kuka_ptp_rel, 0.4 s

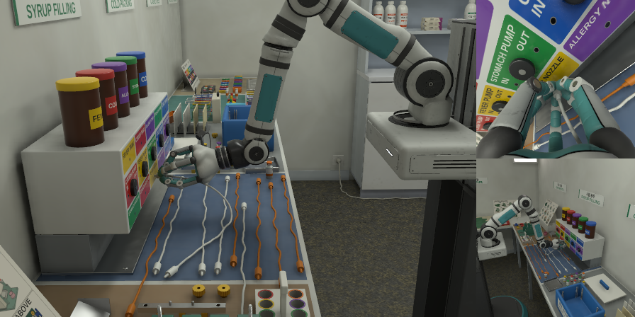R joints 2 48 119 -7 -63 -160, 720 4 921, 97 7 -24, -26 30 -92, 9, tips 0 -9 145, 11 -3 145, 9 11 146, -8 12 146, -10 -3 146. Torso joints 697. Base. Camera 496 1192 1375, 2 -94 -33, -100 -2 -2

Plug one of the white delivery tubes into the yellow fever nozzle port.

PTP_REL {A1 -0.05, A2 0.83, A3 -2.52, A4 -0.06, A5 1.74, A6 0.23}
GRIP(21.4)
SET_base({forward -0.4, left -0.1, turn_left 0.00})
